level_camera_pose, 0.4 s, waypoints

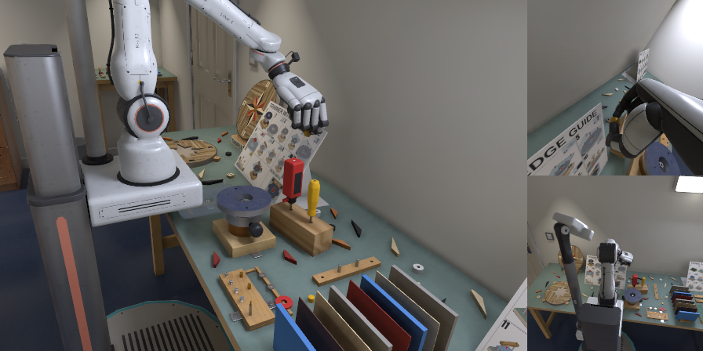R 152 356 1103, 15 98 8, 67 -5 -74, 0, tips 24 50 155, 26 79 157, 9 64 89, -15 61 80, -31 59 72. Base. Camera 1434, 2 41 91, 100 -4 0
R538589526515598508567495426000t500500500i500500500m500500500r500500500l500500500 B500500500

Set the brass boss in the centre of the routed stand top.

R508588548509599508563501423000t500505498i501496498l501500500
